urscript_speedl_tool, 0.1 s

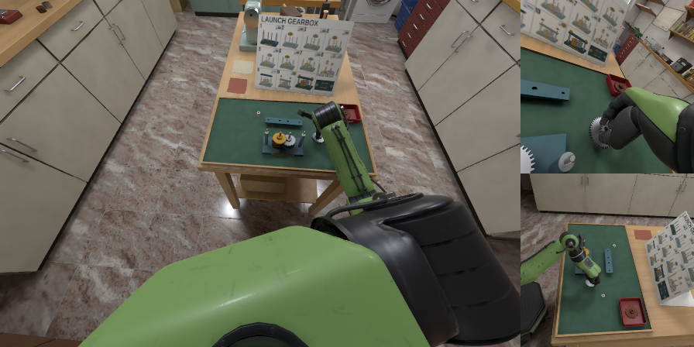R 249 575 471, 0 100 0, 62 0 78, 10, tips 15 33 124, 24 58 125, 6 60 125, -10 41 57. Base. Camera 639, 0 89 45, 100 0 0

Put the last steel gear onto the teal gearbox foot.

speedl(in_tool([0.002, -0.005, -0.168, -0.01, 0.00, 0.21]), a=5)
rq_move(255)
set_thumb([0.000, 0.000, 0.000])
set_index([0.000, 0.000, 0.000])
set_middle([0.000, 0.000, 0.000])
set_ring([0.000, 0.000, 0.000])
set_base([0.000, 0.000, 0.00])
